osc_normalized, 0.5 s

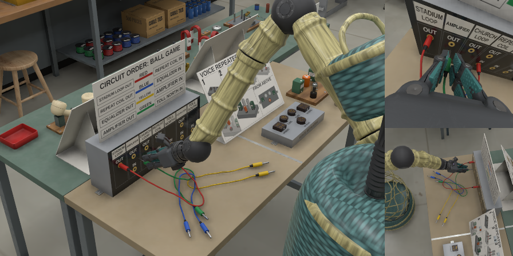R 828 -31 135, 81 15 -57, 18 -98 0, 14. Camera -275 743 1139, 63 -55 -55, -66 -75 0

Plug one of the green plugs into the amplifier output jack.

[0.051, 0.012, -0.001, 0.000, 0.000, 0.000, 1.00]
